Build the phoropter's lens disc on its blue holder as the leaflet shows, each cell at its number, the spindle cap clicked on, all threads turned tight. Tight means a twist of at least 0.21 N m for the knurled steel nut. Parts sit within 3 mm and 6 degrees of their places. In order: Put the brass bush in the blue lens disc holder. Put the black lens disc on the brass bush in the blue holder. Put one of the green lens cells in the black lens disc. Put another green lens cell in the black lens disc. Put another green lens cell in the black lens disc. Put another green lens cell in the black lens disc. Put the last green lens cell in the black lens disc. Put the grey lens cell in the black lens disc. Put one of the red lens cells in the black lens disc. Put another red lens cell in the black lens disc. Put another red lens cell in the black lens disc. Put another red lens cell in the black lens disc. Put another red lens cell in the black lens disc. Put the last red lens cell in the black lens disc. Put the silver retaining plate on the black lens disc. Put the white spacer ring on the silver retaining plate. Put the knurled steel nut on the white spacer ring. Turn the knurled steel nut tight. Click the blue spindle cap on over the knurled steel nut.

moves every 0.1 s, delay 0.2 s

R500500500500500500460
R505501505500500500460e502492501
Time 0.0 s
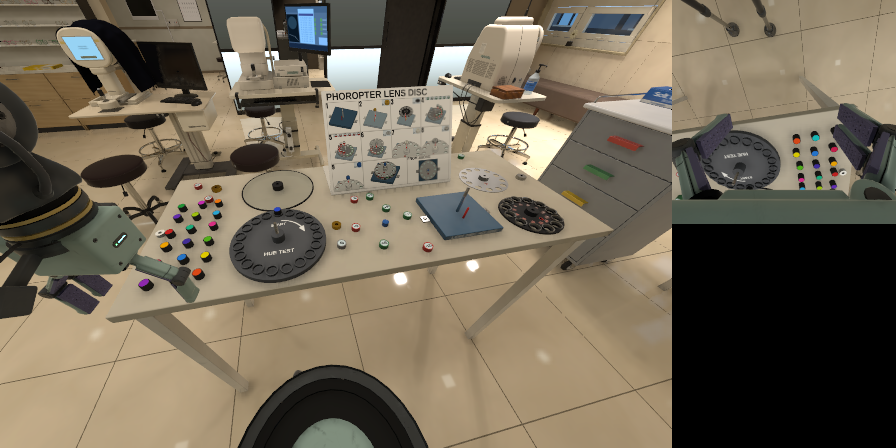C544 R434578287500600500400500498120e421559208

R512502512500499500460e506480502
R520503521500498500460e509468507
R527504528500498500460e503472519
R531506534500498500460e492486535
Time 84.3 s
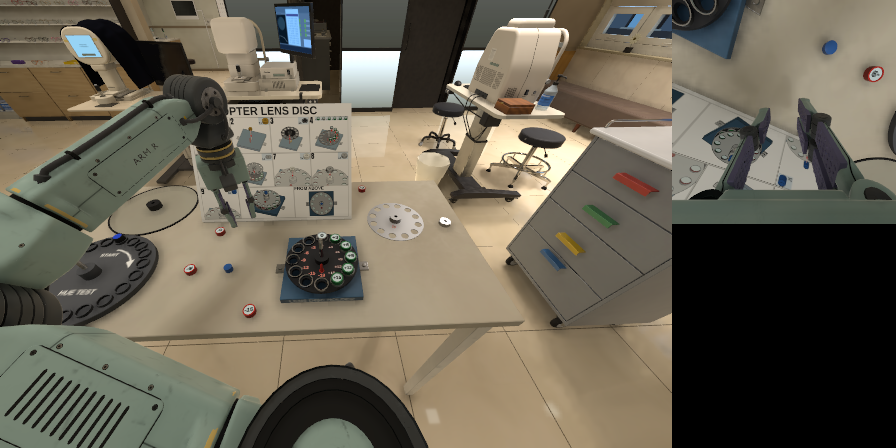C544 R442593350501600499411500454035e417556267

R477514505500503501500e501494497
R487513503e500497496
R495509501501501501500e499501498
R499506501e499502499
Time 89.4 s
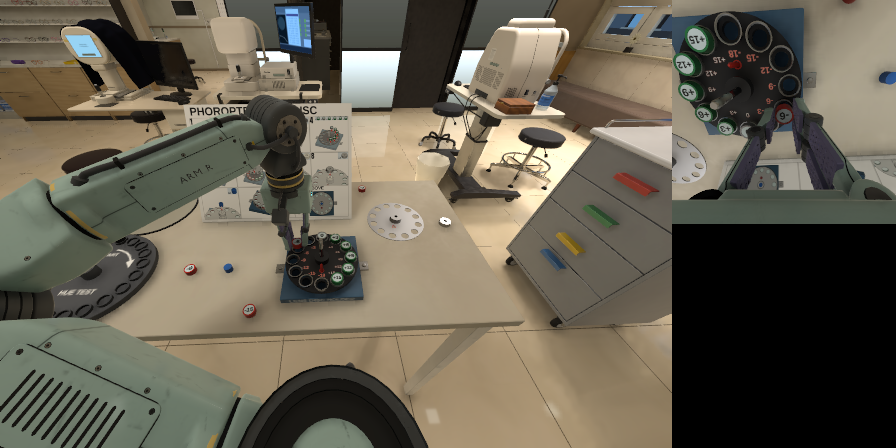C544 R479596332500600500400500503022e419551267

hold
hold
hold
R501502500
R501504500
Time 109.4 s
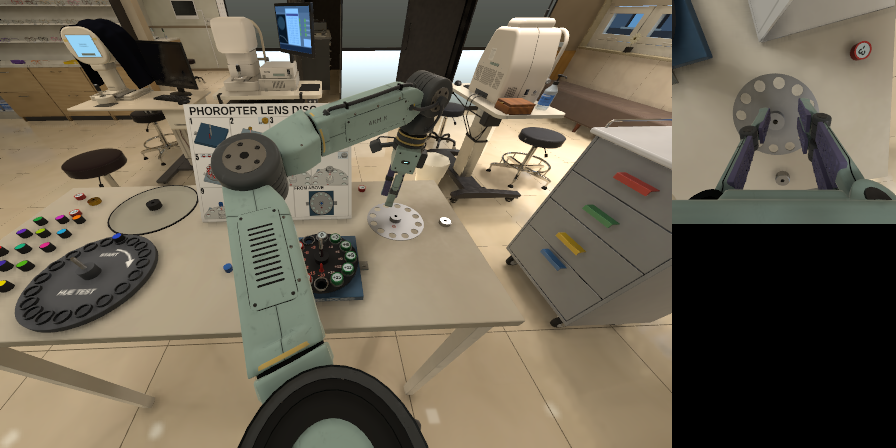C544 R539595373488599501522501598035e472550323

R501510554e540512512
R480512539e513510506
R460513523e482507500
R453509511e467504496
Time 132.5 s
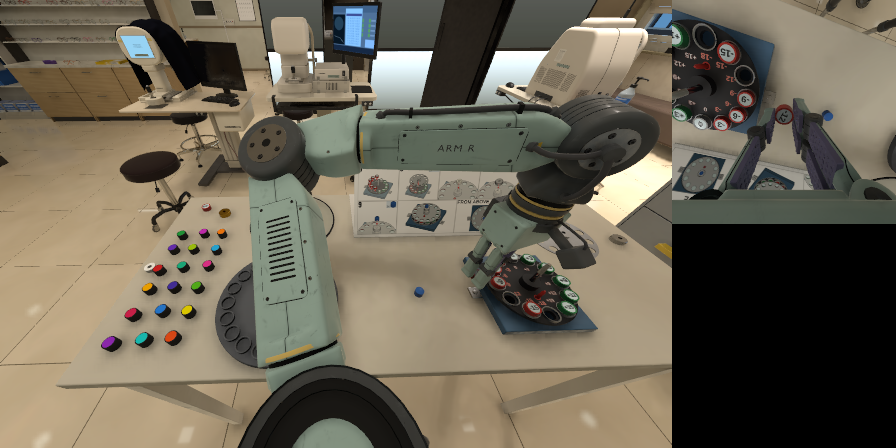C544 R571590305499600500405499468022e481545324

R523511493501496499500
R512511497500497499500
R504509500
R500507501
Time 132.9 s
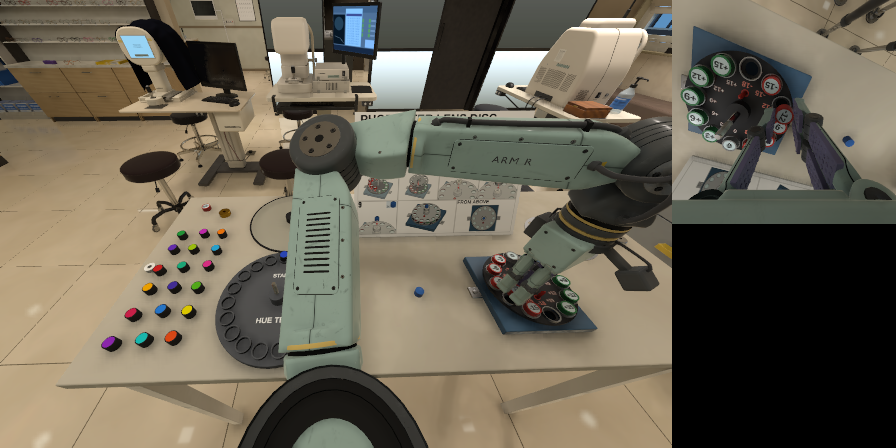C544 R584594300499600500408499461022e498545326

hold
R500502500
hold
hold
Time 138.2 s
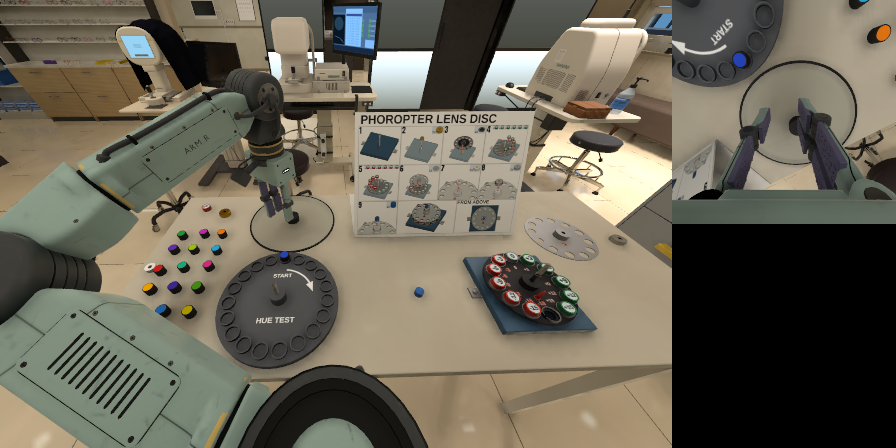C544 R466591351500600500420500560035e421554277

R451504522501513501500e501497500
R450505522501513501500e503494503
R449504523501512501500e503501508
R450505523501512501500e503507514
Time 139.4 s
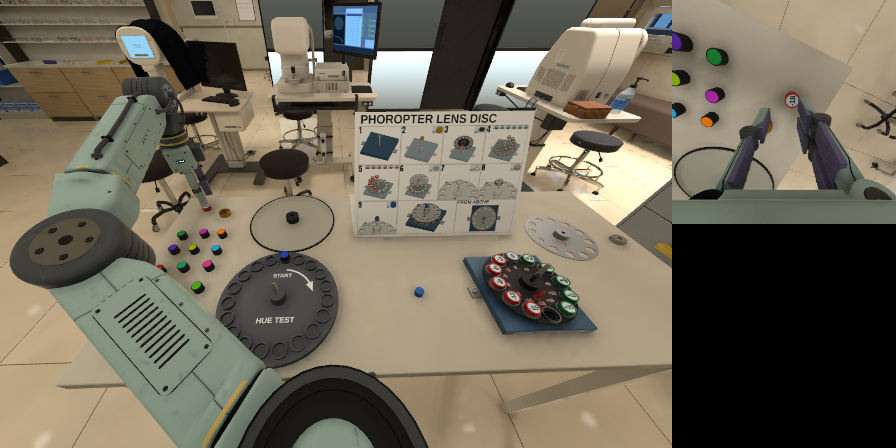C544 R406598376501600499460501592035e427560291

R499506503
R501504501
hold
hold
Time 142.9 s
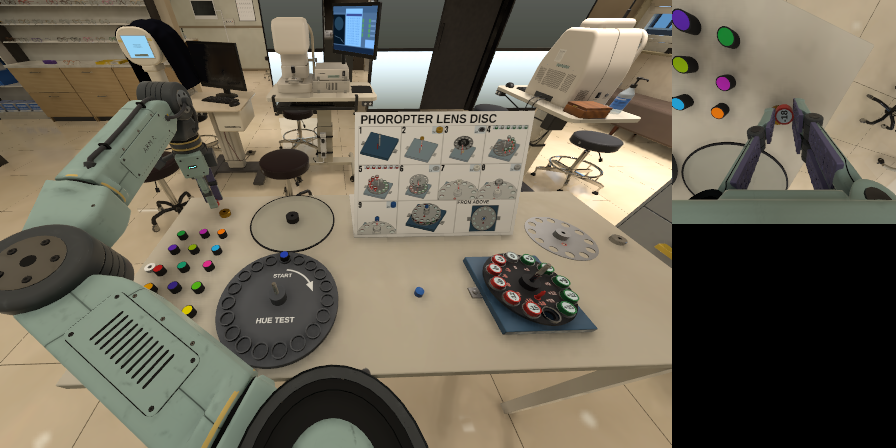C544 R418598371499600501463499593022e422560283

R550494474e496495486
R552494474e498494489
R551495474e499494492
R551496474e500494495
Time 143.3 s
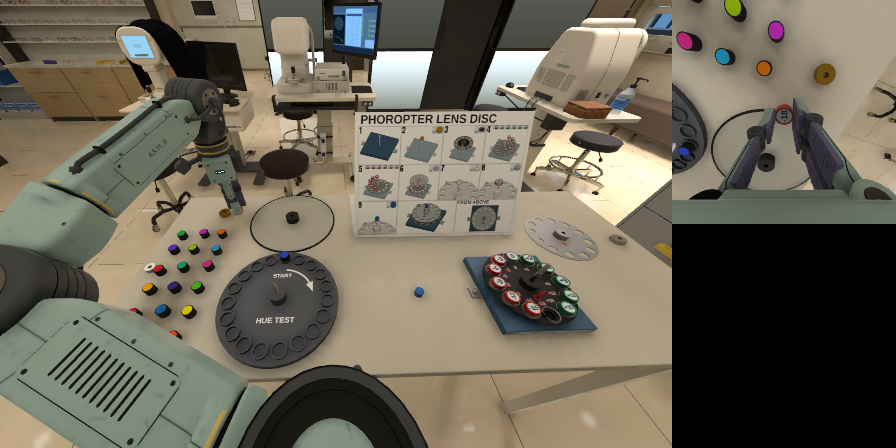C544 R440595360499600501464499593022e419557274

R550496474e502493498
R549496475e503492500
R551496475e505490503
R551496475e506489505
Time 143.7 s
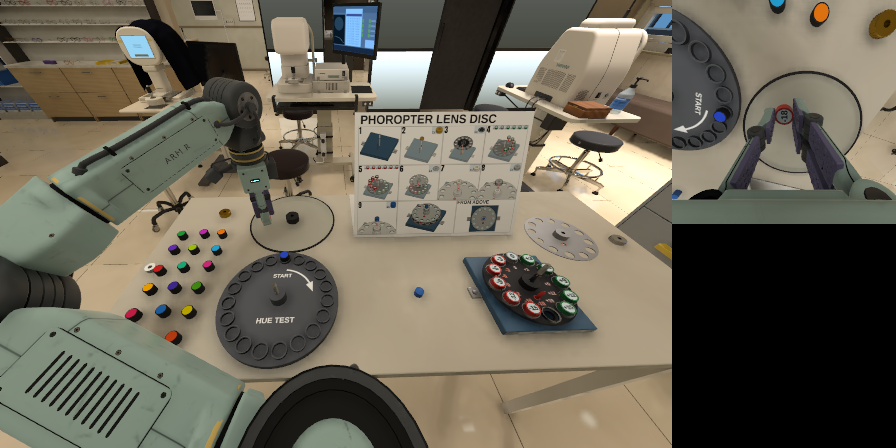C544 R461593349499600501463499593022e419554271

R552497474e508488508
R552497474e510487511
R551497475e512486513
R552497474e514487517
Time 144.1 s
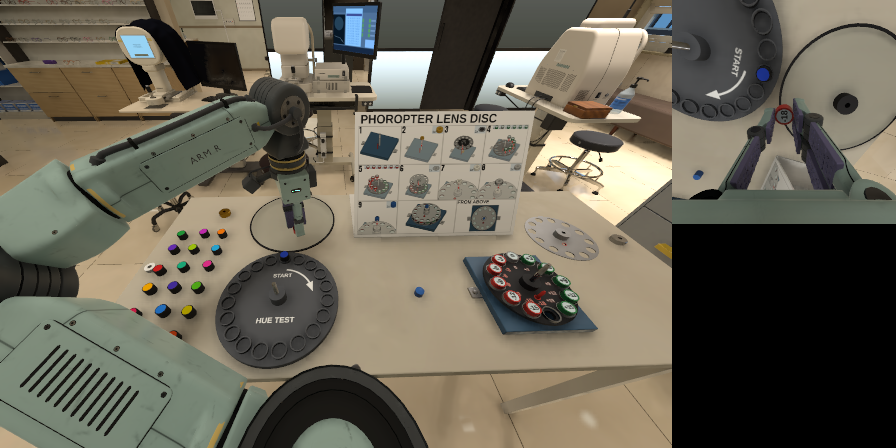C544 R482592337499600501463499593022e422549273

R550497474e514497527
R551497474e517500533
R551497475e521502538
R552497474e526498538
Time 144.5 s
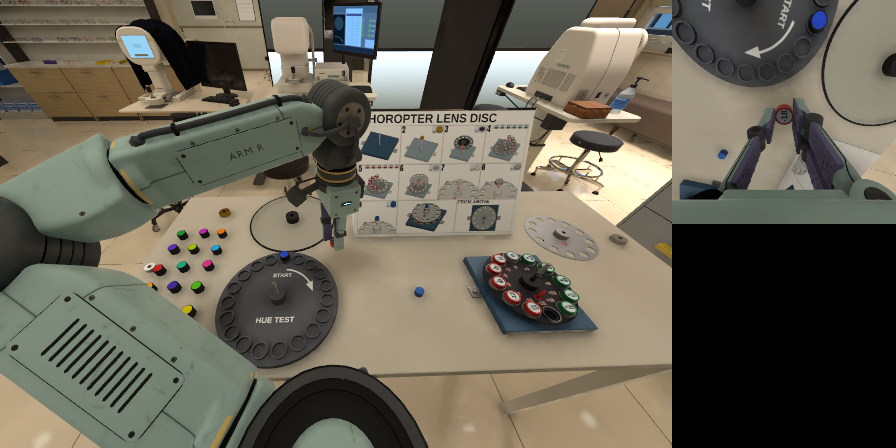C544 R504590326499600501463499593022e427544281

R552498474e531499541
R551498475e536502543
R551498474e542503543
R550498475e547503541
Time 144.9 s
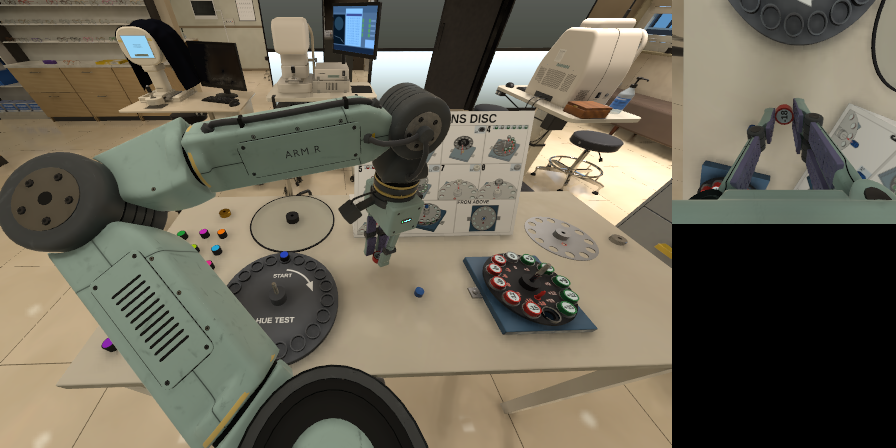C544 R525590315499600501463499593022e438543297

R550498475e552504539
R550498475e555501533
R543499478e549499523
R535499482e542504519
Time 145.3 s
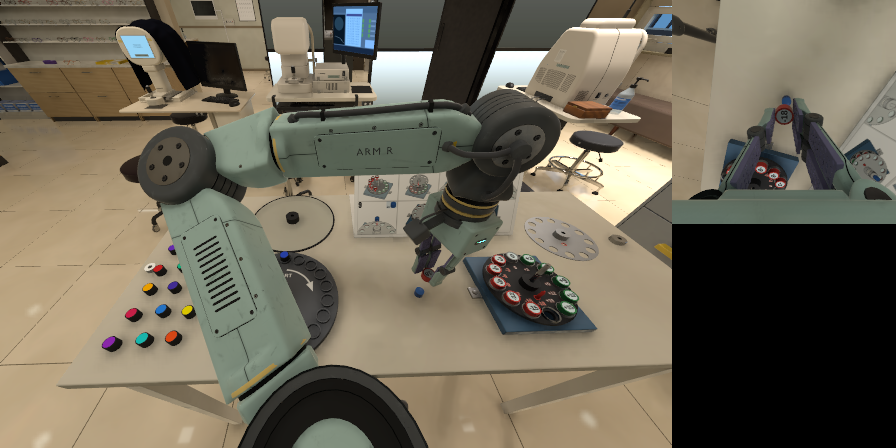C544 R547589304499600500463499593022e459544314

R523499489e529506513
R514499494
R506500497
hold
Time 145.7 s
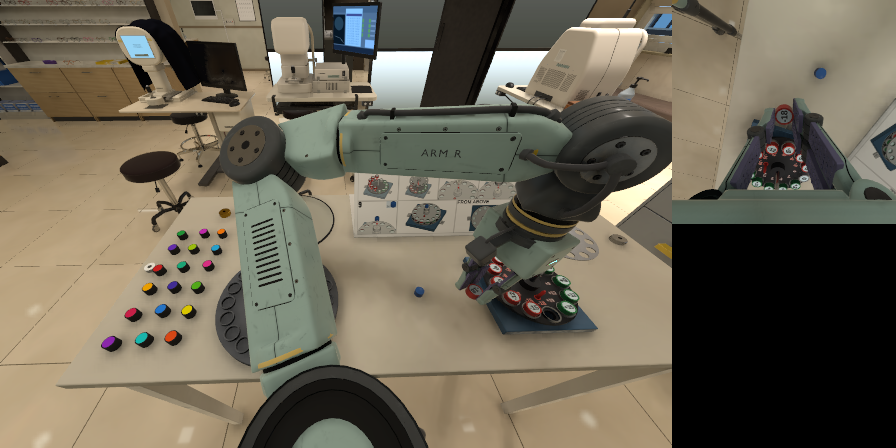C544 R562588297500600500464500593022e477545322

R500500500
hold
B500499500
B500495500
B500486500
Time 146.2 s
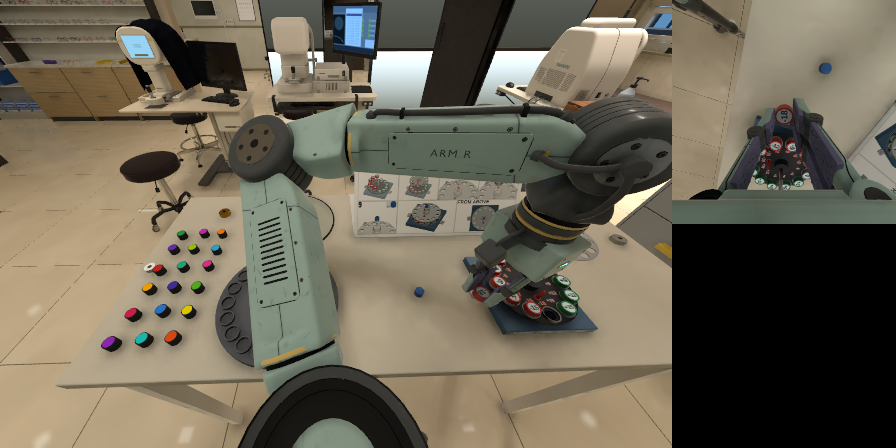C544 R563588296500600500463500593022e479544323

B500477500
B500469500
B501466500
B501465500
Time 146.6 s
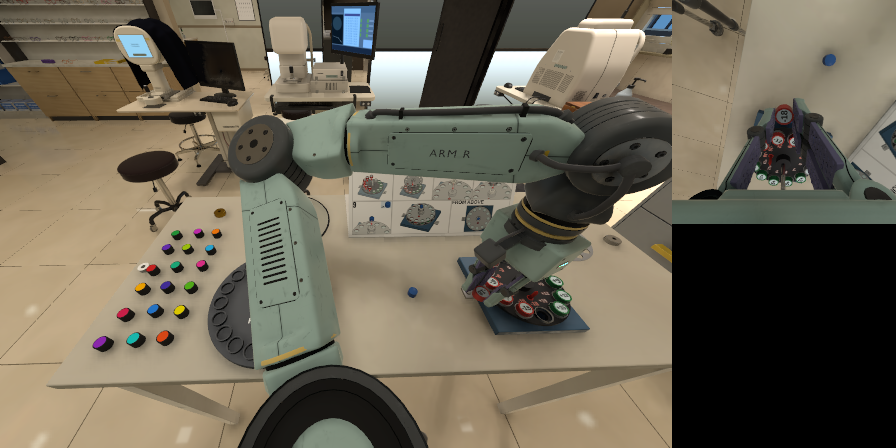C544 R563588296500600500463500593022e479544323

B501468500
B500473500
B500481500
B500490500
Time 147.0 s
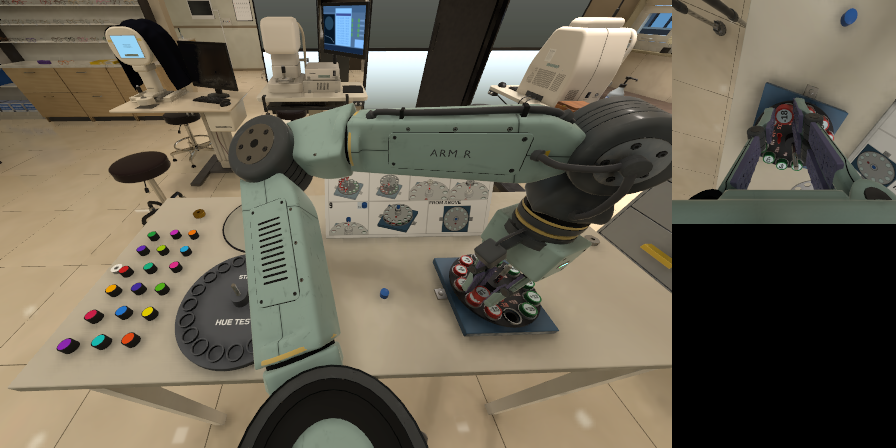C544 R563588296500600500463500593022e478544323

hold
hold
hold
hold
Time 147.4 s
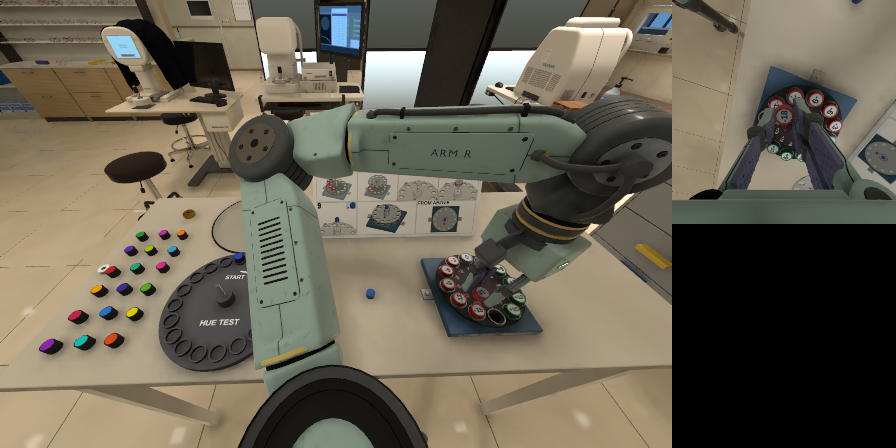C544 R563588296500600500463500593022e478544323

hold
R501500500500509500500
R502500499500518500500
R504500498500528500500
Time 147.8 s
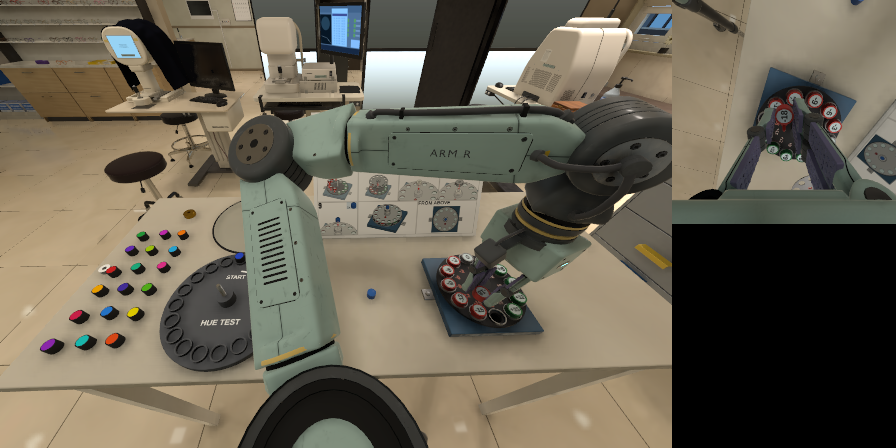C544 R563588296500600500463500593022e479544323

R505500498500535500500
R505500498500541500500e517518510
R505500498500545500500e510506504
R505500498501546500500e507499501
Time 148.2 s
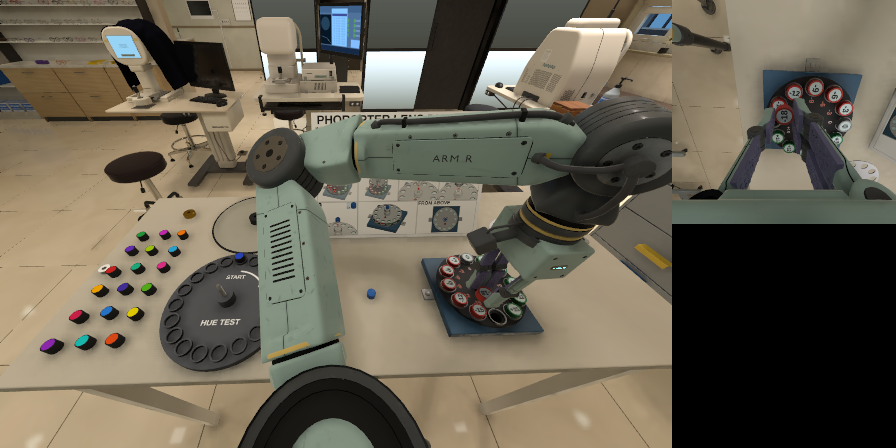C544 R565588295500600500501500600022e483551327

R505500497501546500500e507499501
R505501497500546500500e508502502
R505501498500545500500e507501501
R505501498500546500500e504497499
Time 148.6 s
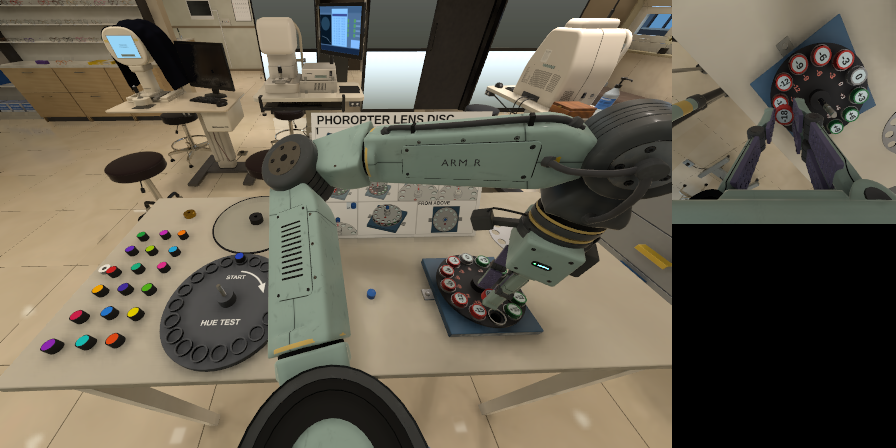C544 R567588294500600500563500578022e487553328

R506501498500547500500e507501501
R505501498500546500500e507501501
R505501498500546500500e506500501
R505501498500545500500e505498500
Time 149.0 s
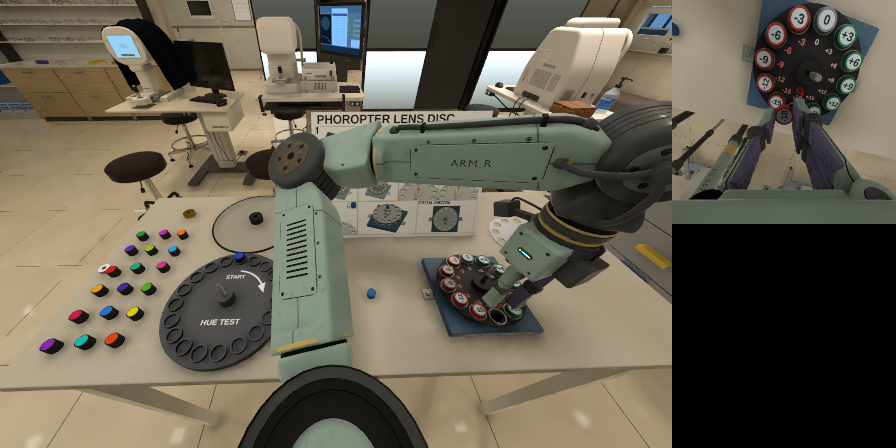C544 R569588293500600500596500529022e490553329

R505502498500545500500e507503502
R505503498500546499500e505502501
R505503498500546499500e503498499
R504503498500545500500e504500500
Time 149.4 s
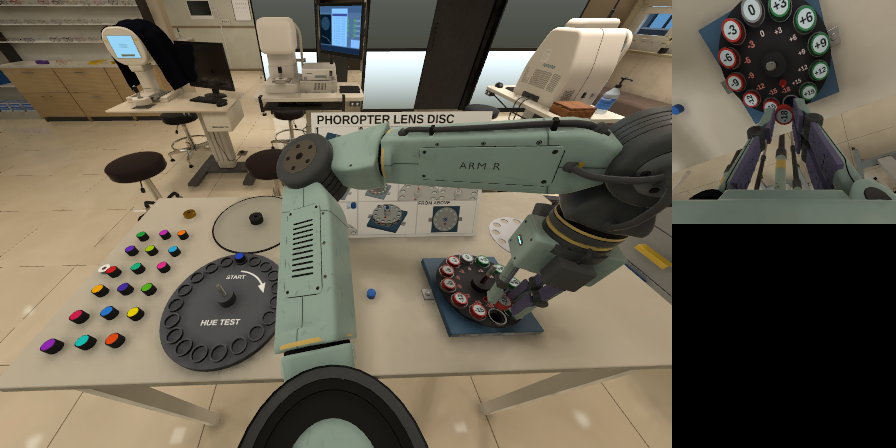C544 R571589292500600500589500455022e493554329

R504503498500545500500e505502501
R503505499500541500500e503502501
R502505499500534500500e504507503
R501505499500526500500e505511504
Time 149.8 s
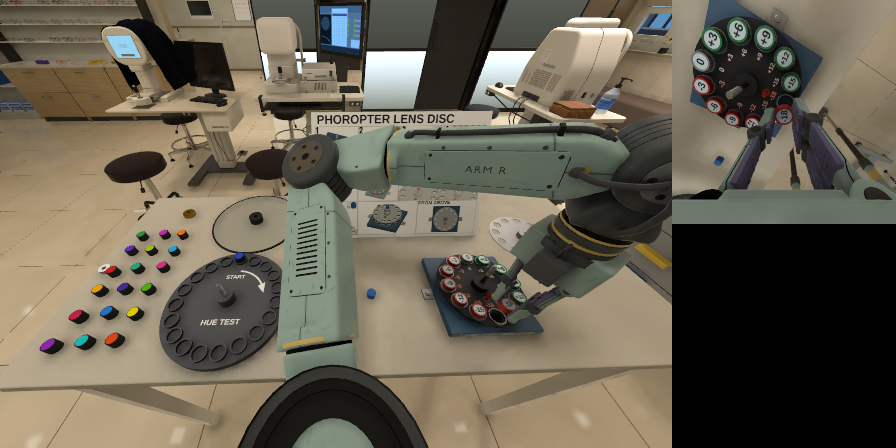C544 R573590292500600500542500409022e495554329

R500506500500517500500
R500506500500509500500
R500505500
R500505500
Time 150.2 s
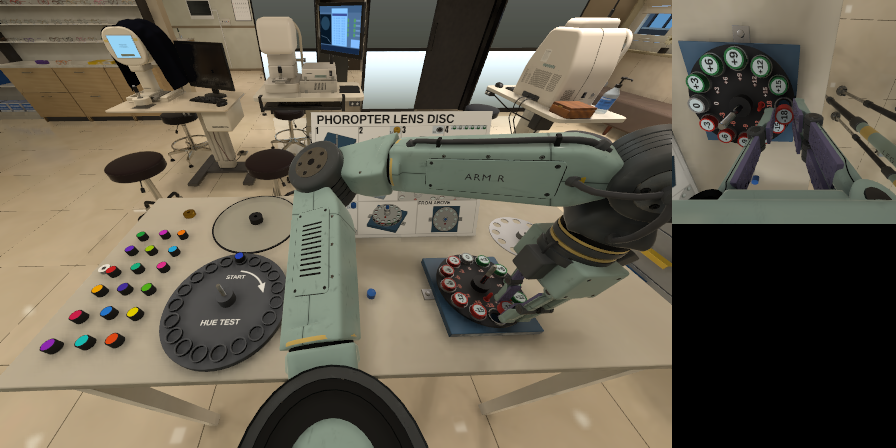C544 R574593291500600500503500400022e496557331

R500504500
R500503500
R500502500
R500503500
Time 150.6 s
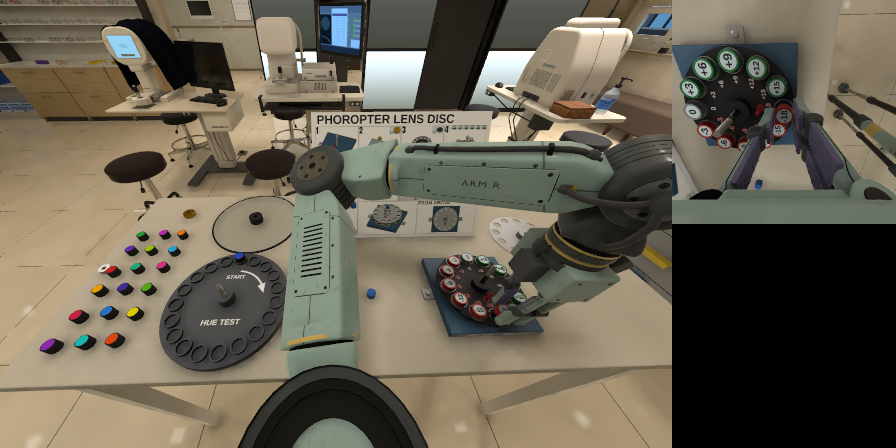C544 R574595291500600500500500400022e496559331

R500505500
R500504500
R500502500
hold
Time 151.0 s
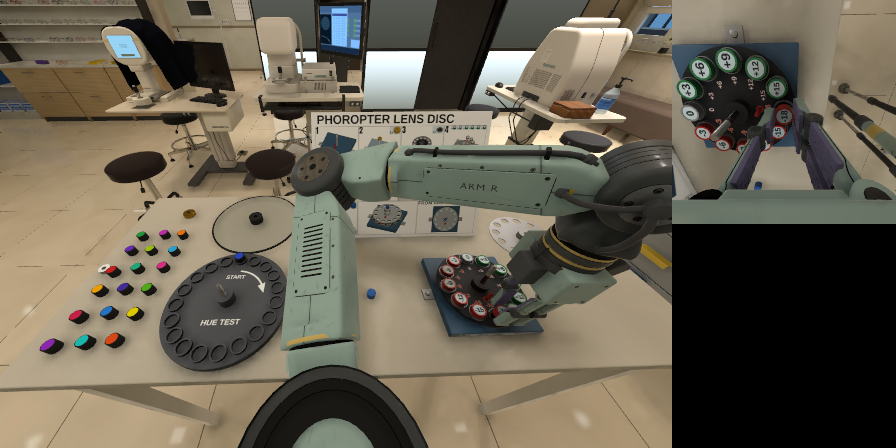C544 R574596291500600500500500400022e496560332

hold
hold
R500502500
R500504500
R500504500
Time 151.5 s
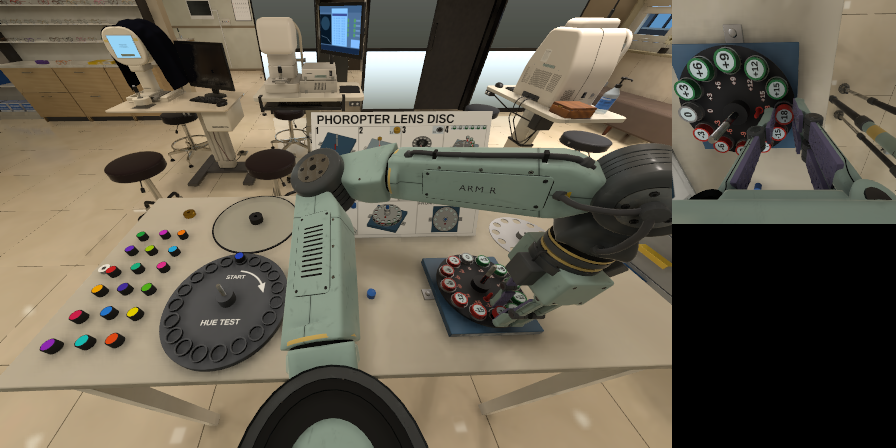C544 R574597291500600500500500400022e496560332

R500503500
R500502500
R500502500
hold
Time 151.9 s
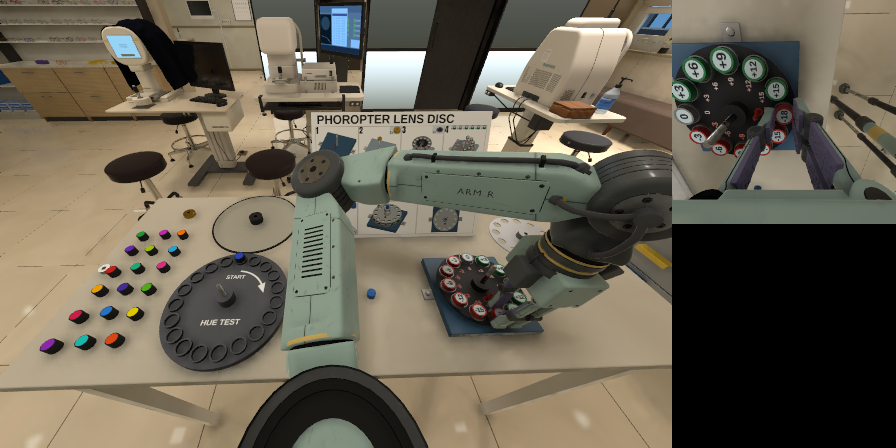C544 R574598291500600500500500400022e496561332

hold
hold
R500500500500500500513
hold
hold
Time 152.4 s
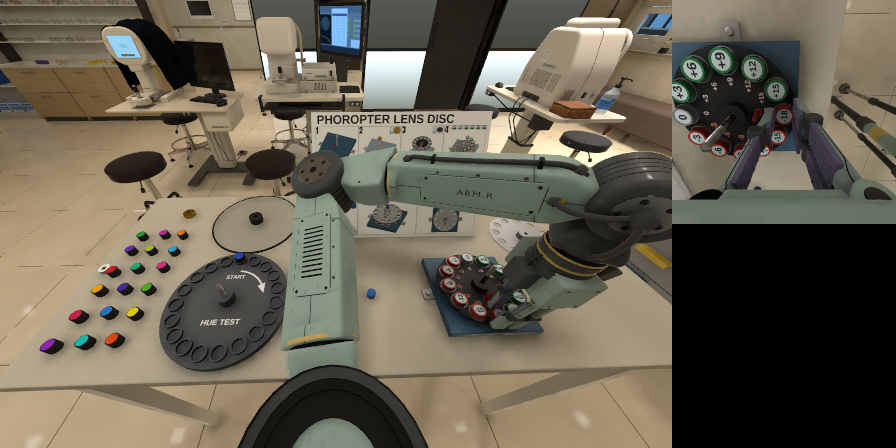C544 R574599291500600500500500400022e496562332

hold
hold
hold
hold
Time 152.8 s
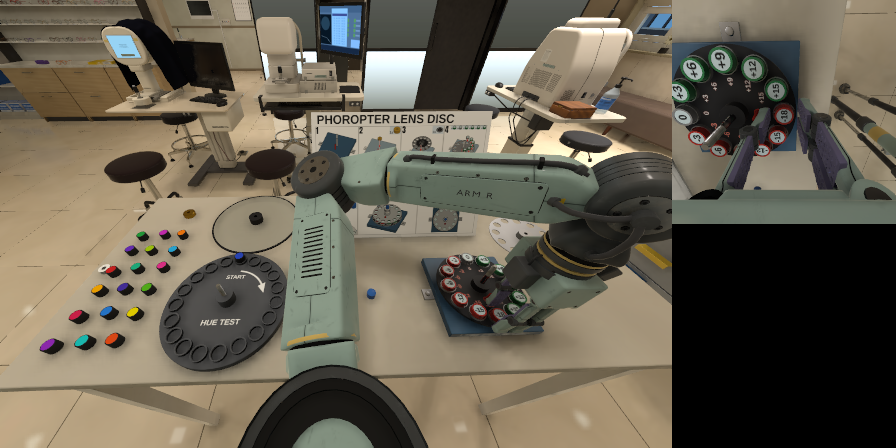C544 R574599291500600500500500400035e496562332

hold
R500489500e500492498
R503478502500499500500e502485496
R514475511501493500500
R527480521500485500500
R536487529500476500500
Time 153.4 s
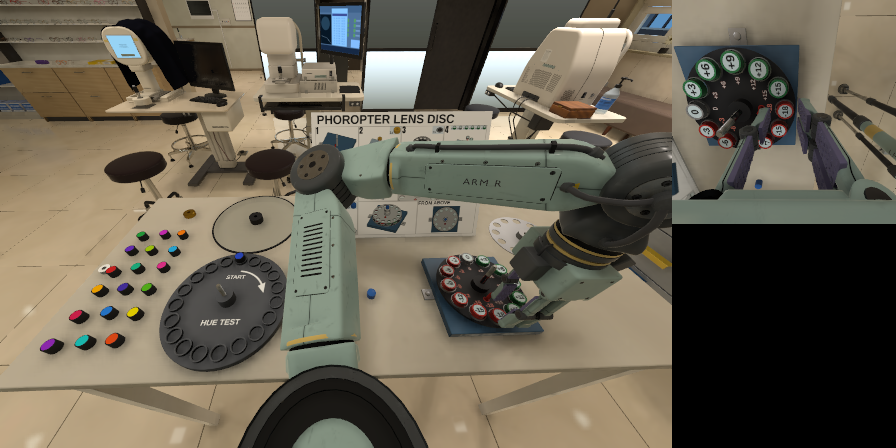C544 R574594292500600500501500400035e497558331

R539493535500470500500e522484494
R538498537500465500500e521484493
R537501539501462499500e522489494
R537503541501460499500e524493494
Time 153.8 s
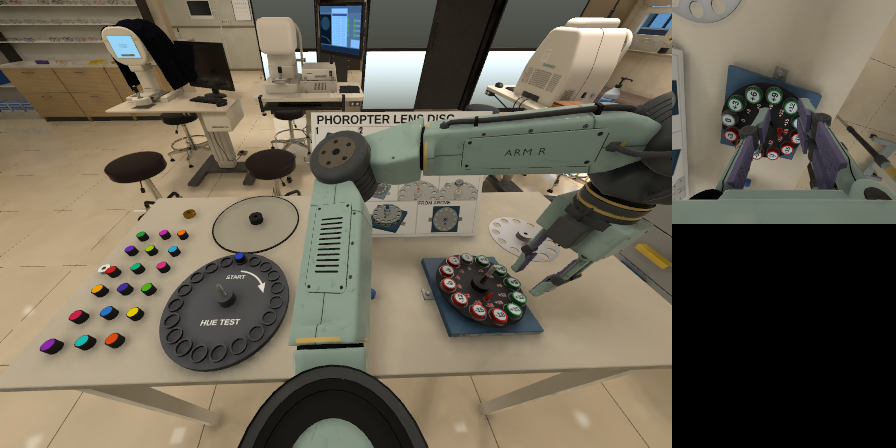C544 R590588305499600499538500408035e505552329

R536504543501459499500e527495494
R535506544501459500500e529497493
R533508543501460500500e531501493
R532511543502460499500e532505493
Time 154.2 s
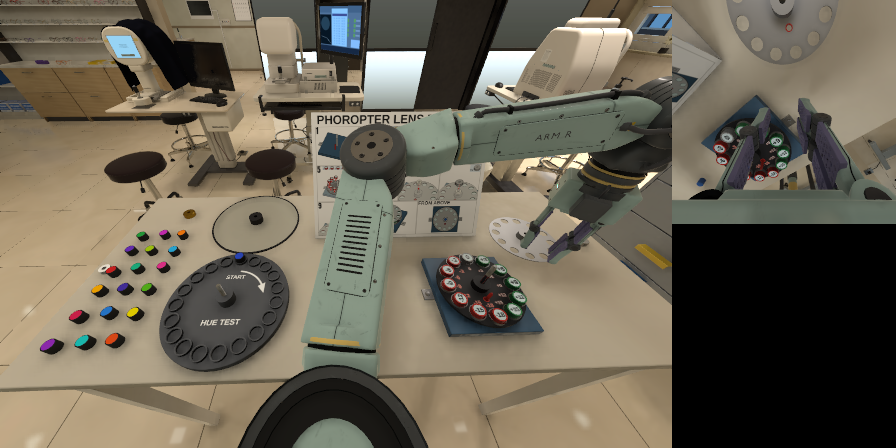C544 R605589322499600499583500445035e516549326

R532513542502461499500e534507491
R528515537501465499500e532509491
R521516529501471499500e525509493
R513515519501478500500
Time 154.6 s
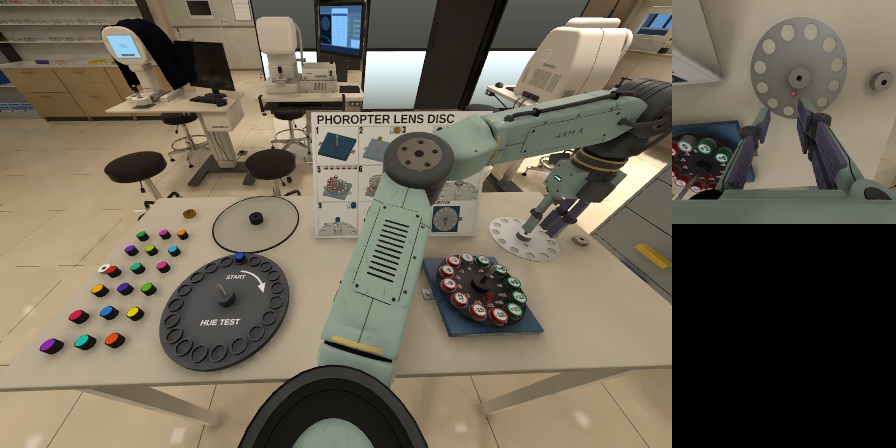C544 R619593340499600499600500498035e531550323

R507513510501485500500
R503511504
R501508502501498499500
R500504500
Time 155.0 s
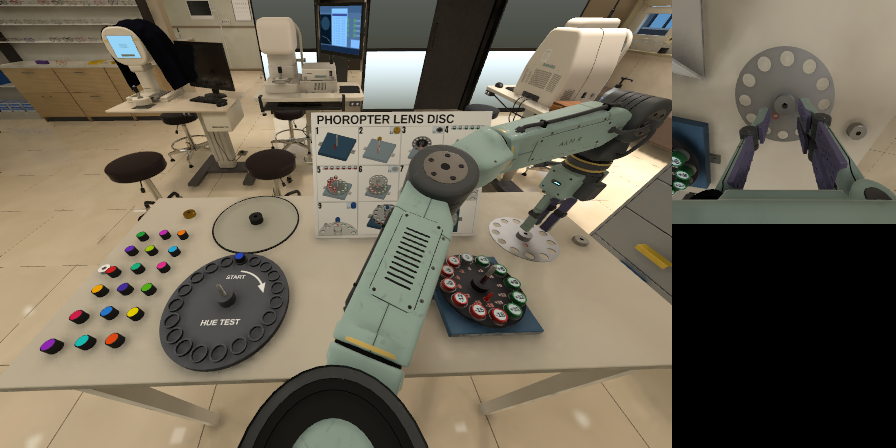C544 R624599347500600499596501527035e540554320

R500502499
hold
hold
hold
